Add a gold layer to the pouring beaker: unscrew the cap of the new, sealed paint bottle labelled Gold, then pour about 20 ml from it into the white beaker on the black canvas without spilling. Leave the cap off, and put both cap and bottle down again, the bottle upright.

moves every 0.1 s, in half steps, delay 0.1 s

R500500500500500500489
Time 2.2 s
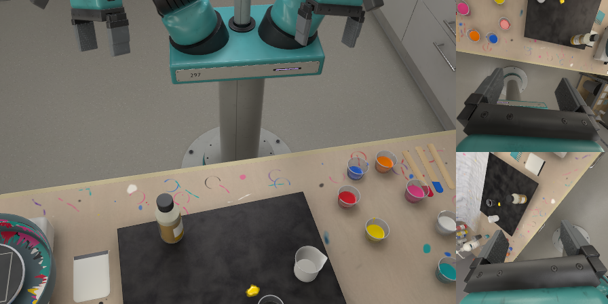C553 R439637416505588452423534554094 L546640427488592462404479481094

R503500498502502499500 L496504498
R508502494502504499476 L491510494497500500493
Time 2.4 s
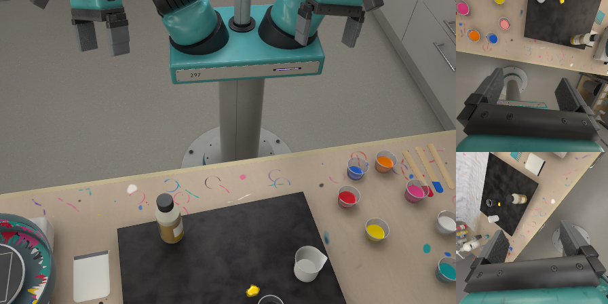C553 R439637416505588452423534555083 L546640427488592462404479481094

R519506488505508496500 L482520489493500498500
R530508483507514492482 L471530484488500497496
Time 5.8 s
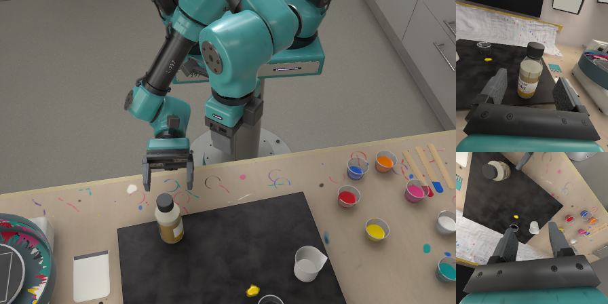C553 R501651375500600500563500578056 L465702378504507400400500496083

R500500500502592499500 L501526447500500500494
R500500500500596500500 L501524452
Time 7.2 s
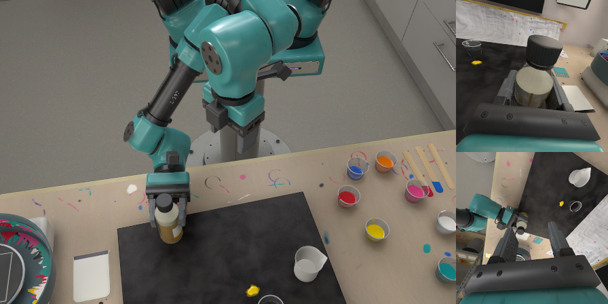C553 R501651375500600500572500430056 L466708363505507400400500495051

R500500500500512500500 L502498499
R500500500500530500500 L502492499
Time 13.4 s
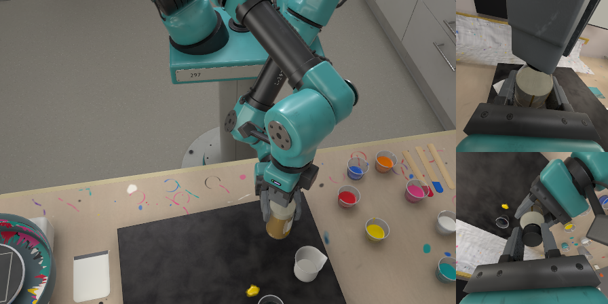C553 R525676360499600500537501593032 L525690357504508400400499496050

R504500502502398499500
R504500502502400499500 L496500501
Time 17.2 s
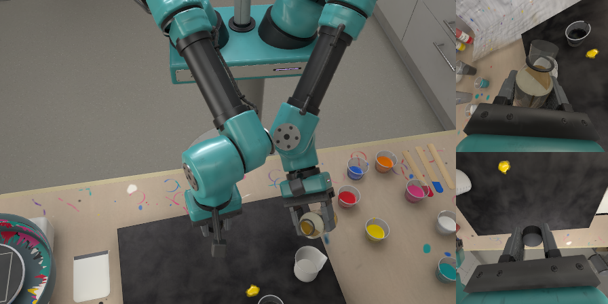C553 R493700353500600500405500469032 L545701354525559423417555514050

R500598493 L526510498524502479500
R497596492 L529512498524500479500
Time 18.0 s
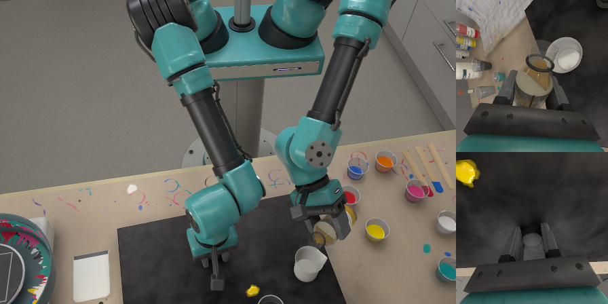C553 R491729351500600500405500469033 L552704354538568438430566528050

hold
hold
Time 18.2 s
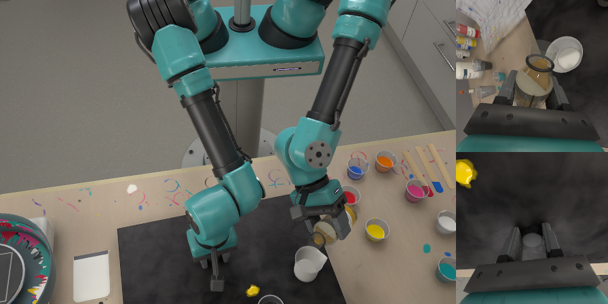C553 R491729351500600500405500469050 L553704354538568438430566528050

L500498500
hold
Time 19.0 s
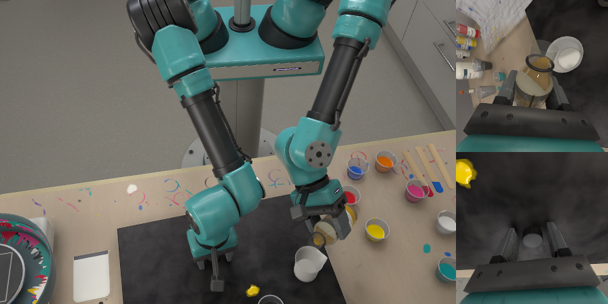C553 R491729351500600500405500469051 L553704354539568438430566529050

R498464504 L504506502508498494500
R493450510497500500500 L504508502513498490500
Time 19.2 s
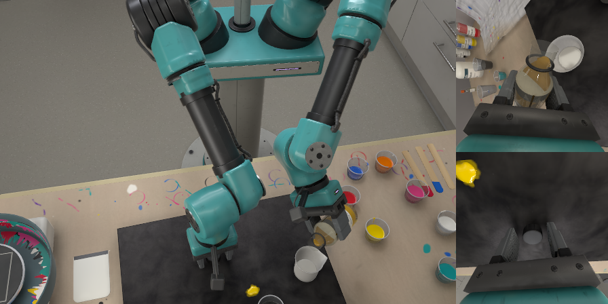C553 R491725352500600500405500469051 L553705354541569440431566530050

R483438520490500497500 L504508502513498490500
R476434531485500496500 L501506502511498492500
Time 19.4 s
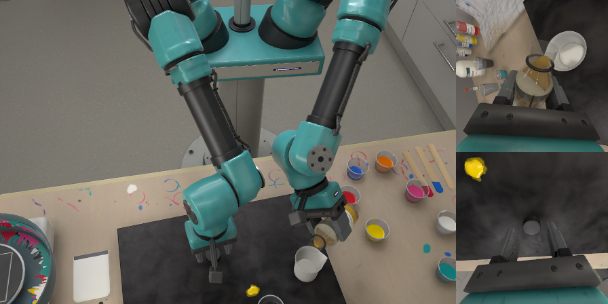C553 R489719353501600496405500469051 L553706354544570444434567533050

R467430542480500497500 L501502502508498491500
R461432551475500496500 L500500500508500491500
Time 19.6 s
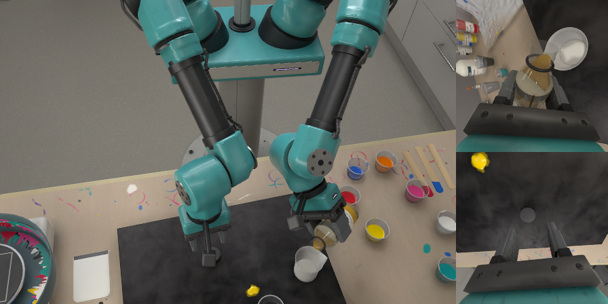C553 R486711358502599489405498469051 L554707354546571447435568534050

R458432554474502495500 L500500503508500494500
R458434554474500495500 L500500503506500495500
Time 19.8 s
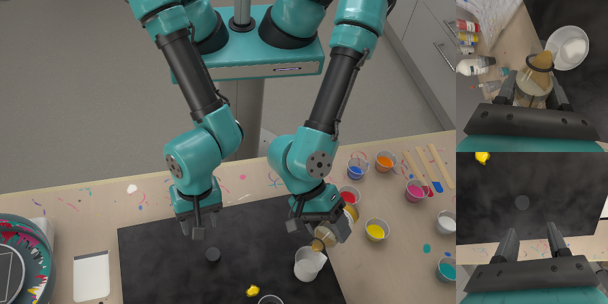C553 R480702365504597476405497470051 L554707354548571449437569537050

R461440549476500495500 L500500500505500494500
R468448544482500496500 L500500500505500494500
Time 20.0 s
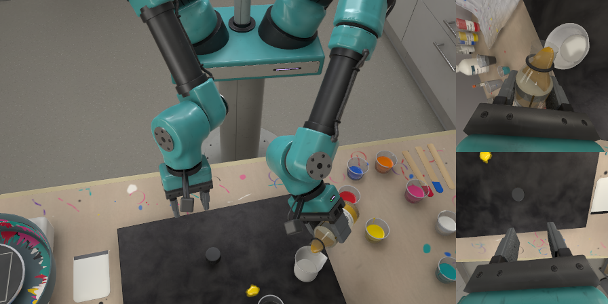C553 R477697369505595470405496470051 L554707354550571450439569538050

R478464531488500497500 L500500500505500496500
R486478518492500499500 L500498500503500498500
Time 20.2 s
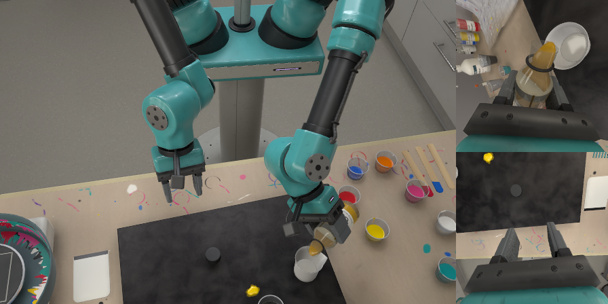C553 R475692373506593465405495470051 L554707354551571451440569539050

R493490508
hold
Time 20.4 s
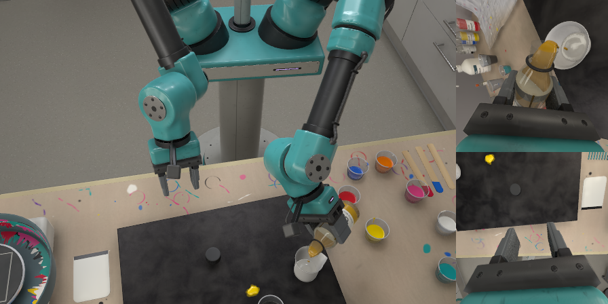C553 R474691374506593463405495470051 L554707354551571452440570540050

R500502500500500500500
hold
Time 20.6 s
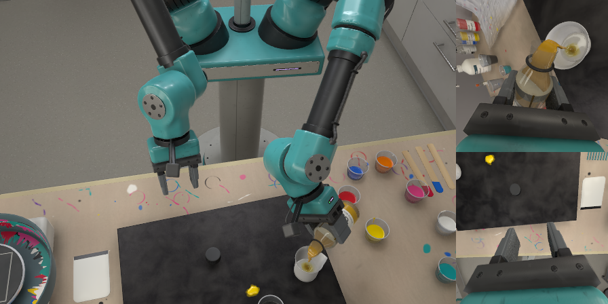C553 R474691374506593463405495470051 L554707354551571452440570540050

hold
hold
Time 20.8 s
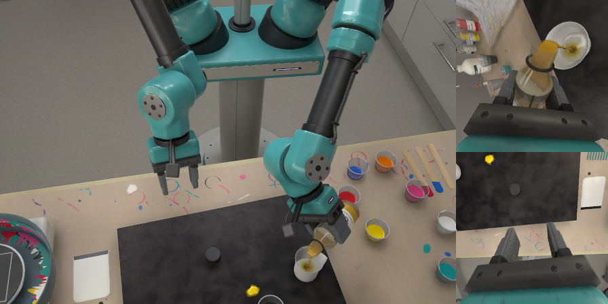C553 R474691374506593463405495470051 L554707354551571452440570540050

hold
hold
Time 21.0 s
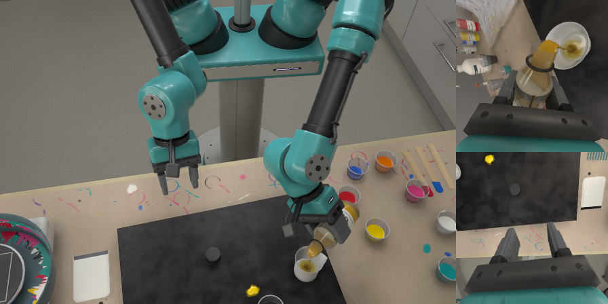C553 R474691374506593463405495470051 L554707354551571452440570540050

hold
hold
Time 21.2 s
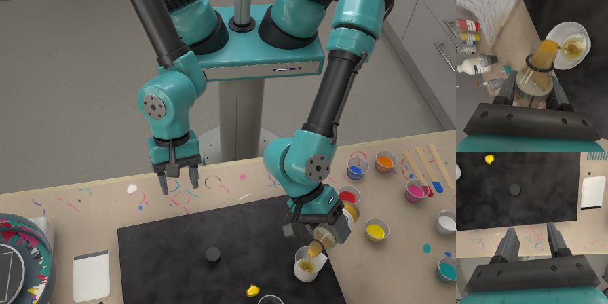C553 R474691374506593463405495470051 L554707354551571452440570540050

hold
hold
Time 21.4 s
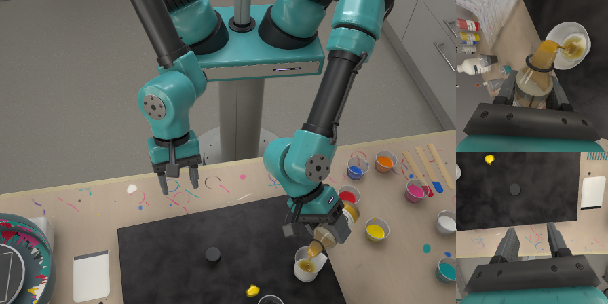C553 R474691374506593463405495470051 L554707354551571452440570540050

hold
hold
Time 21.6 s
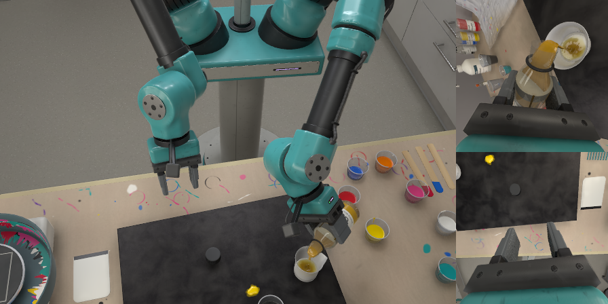C553 R474691374506593463405495470051 L554707354551571452440570540050

hold
hold
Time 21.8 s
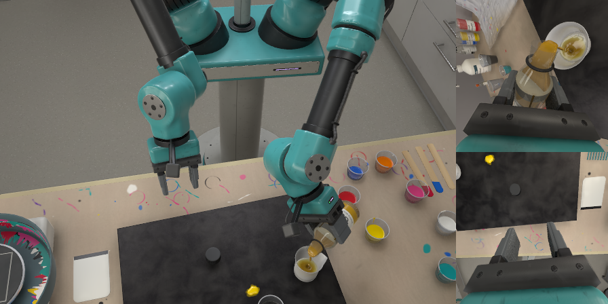C553 R474691374506593463405495470051 L554707354551571452440570540050

hold
hold
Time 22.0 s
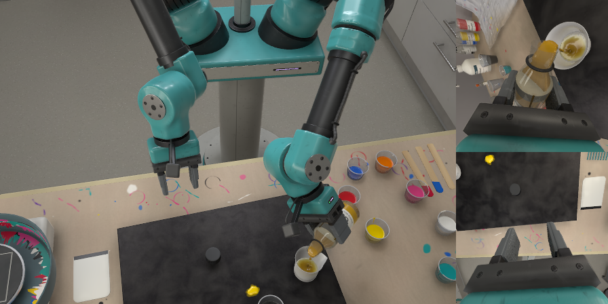C553 R474691374506593463405495470051 L554707354551571452440570540050

hold
hold
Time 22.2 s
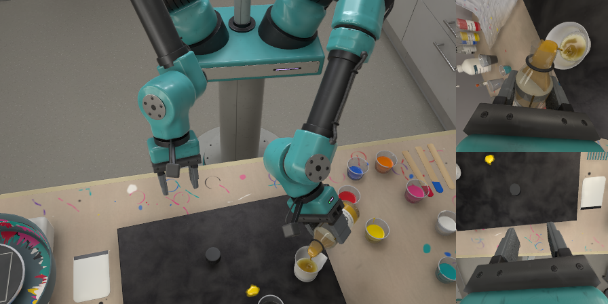C553 R474691374506593463405495470051 L554707354551571452440570540050

L501498502502500499500
hold
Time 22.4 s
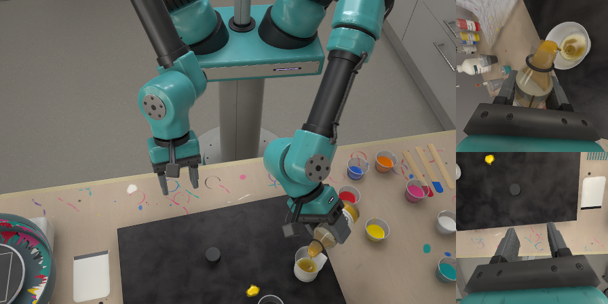C553 R474691374506593463405495470051 L554707354551571452440570540050

L500498500502500499500
hold
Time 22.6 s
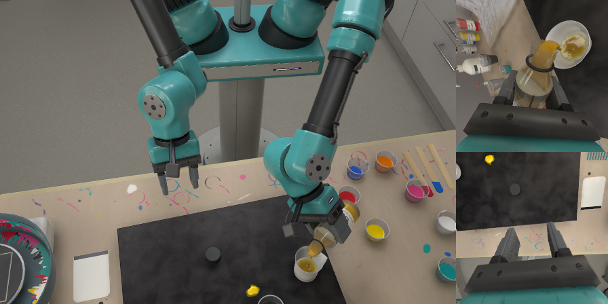C553 R474691374506593463405495470051 L554707354551571452440570540050

hold
hold
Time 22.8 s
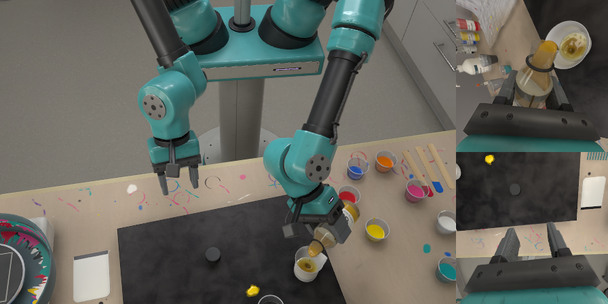C553 R474691374506593463405495470051 L554707354551571453441570540050

hold
hold
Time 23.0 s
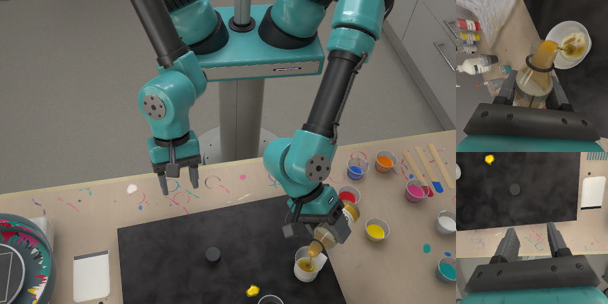C553 R474691374506593463405495470051 L554707354551571453441570540050

hold
L500498500494500505500
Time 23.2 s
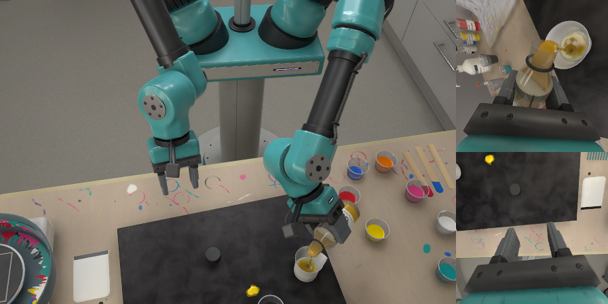C553 R474691374506593463405495470051 L554707354551571453441570540050

L497498500488500511500
L499496498482500516500
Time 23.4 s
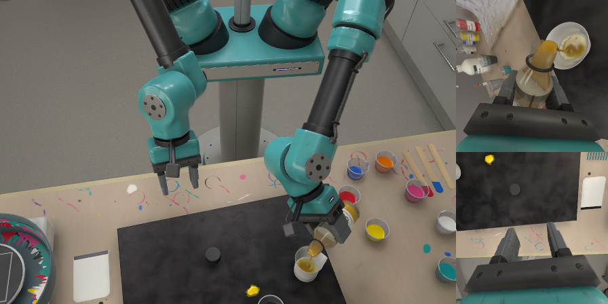C553 R474691374506593463405495470051 L554707354549571449438569537050

L498494497479500518500
L498494497479500518500
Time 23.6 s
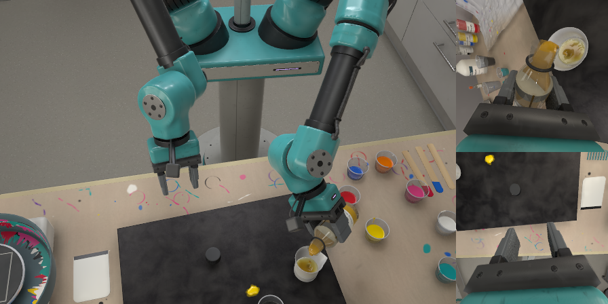C553 R474691374506593463405495470051 L553706354544570444433567532050

L496494498480500517500
L496496498482500516500
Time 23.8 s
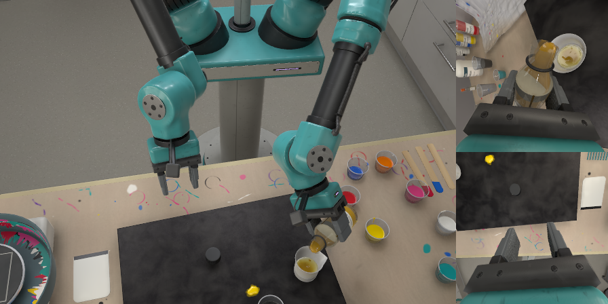C553 R474691374506593463405495470051 L553706354539568438429565527050

L496498498485500514500
L498498497488500511500
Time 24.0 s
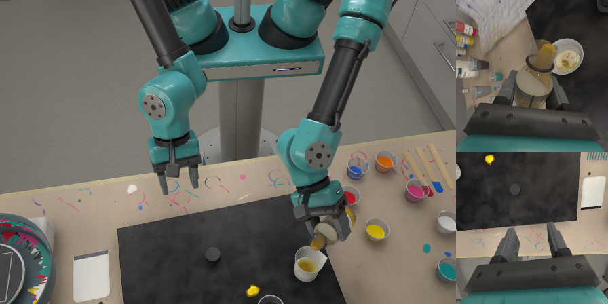C553 R474691374506593463405495470051 L553706353535567434425562523050

L499498498492500509500
L500498500
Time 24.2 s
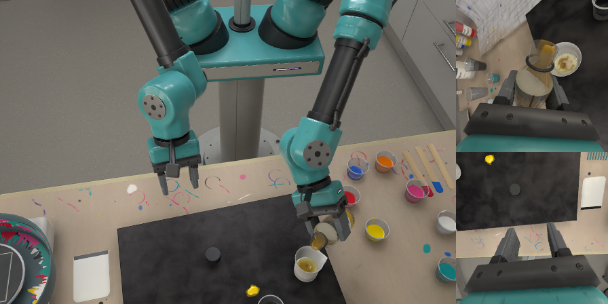C553 R474691374506593463405495470051 L552705353533566432423560521050

hold
hold
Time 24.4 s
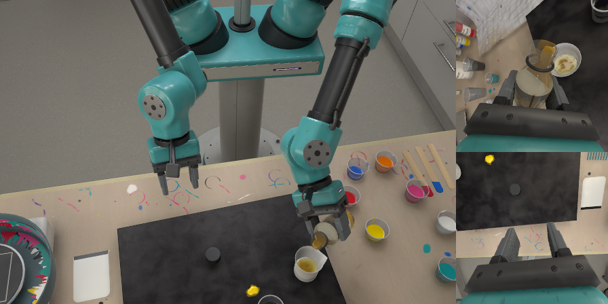C553 R474691374506593463405495470051 L552705353532566432423560521050

hold
hold
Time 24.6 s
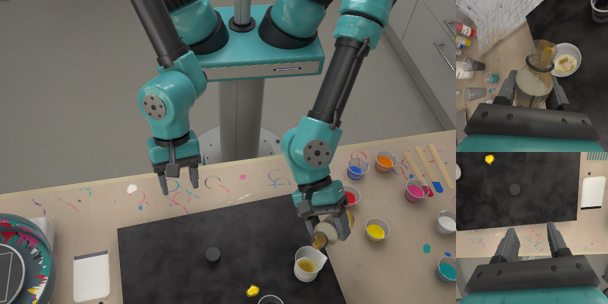C553 R474691374506593463405495470051 L552705353532566432423560521050

hold
hold
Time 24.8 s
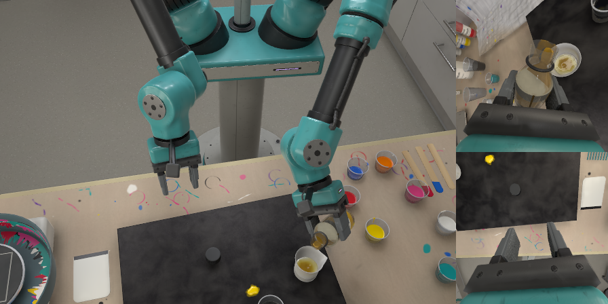C553 R474691374506593463405495470051 L552705353532566432423560521050

hold
hold
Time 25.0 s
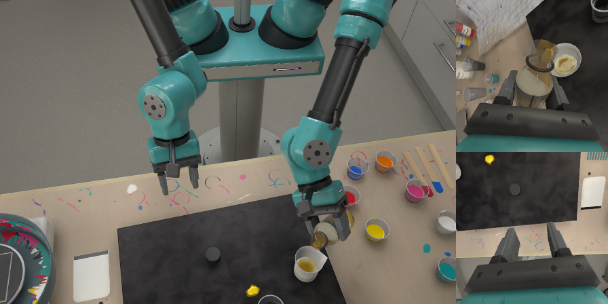C553 R474691374506593463405495470051 L552705353532566432423560521050

L498498501497500502500
L494498502492500506500
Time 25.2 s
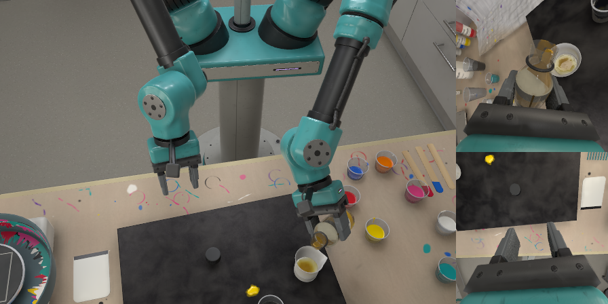C553 R474691374506593463405495470051 L552705353532565431422559520050

L491498504487500512500
L488498507482500516500
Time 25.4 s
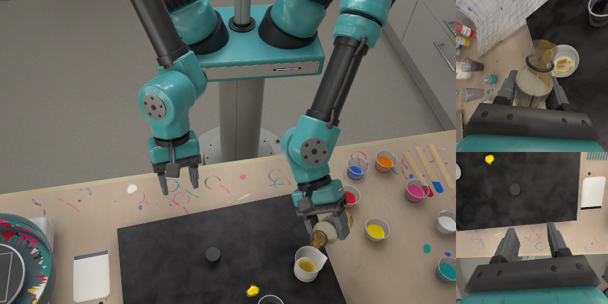C553 R474691374506593463405495470051 L551705353529563428420557518050

L484496509477500520500
L481494512476498521500
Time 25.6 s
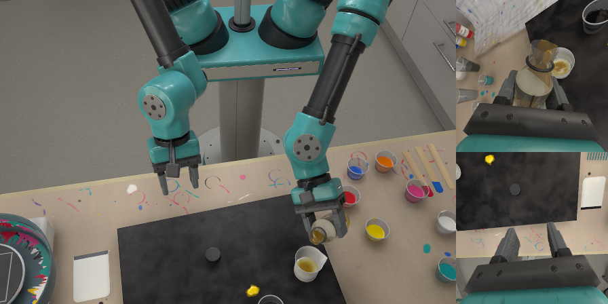C553 R474691374506593463405495470051 L550705354525559423416552513050

L481494512472498523500
L481494512474500525500
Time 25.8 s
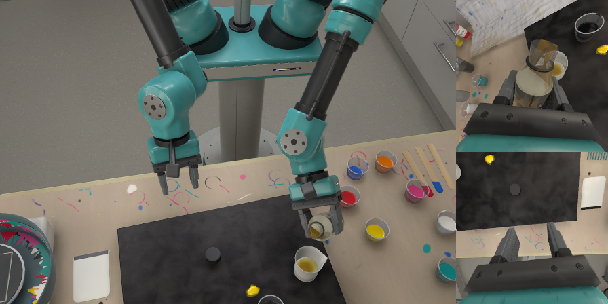C553 R474691374506593463405495470051 L548704356520553418411546508050

L481496512474500525500
L481494512472498523500
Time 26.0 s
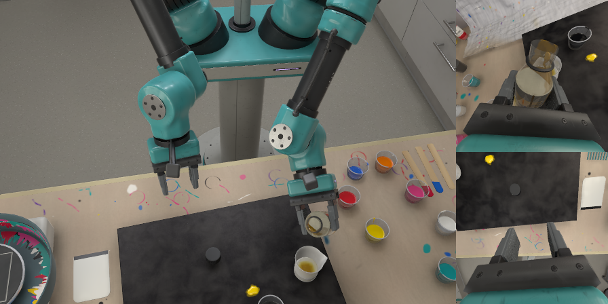C553 R474691374506593463405495470051 L546704357515547413407538504050

L480494510472500523500
L481494512474500525500
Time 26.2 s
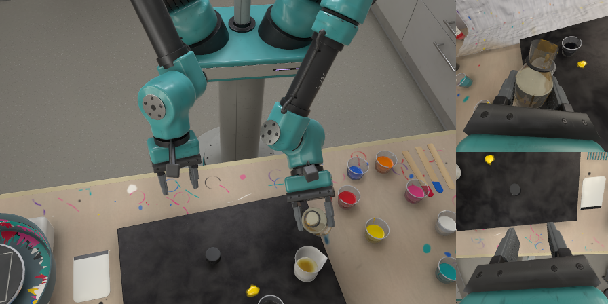C553 R474691374506593463405495470051 L543703358511539408404530501050

L482494513474500525500
L481494512474500525500
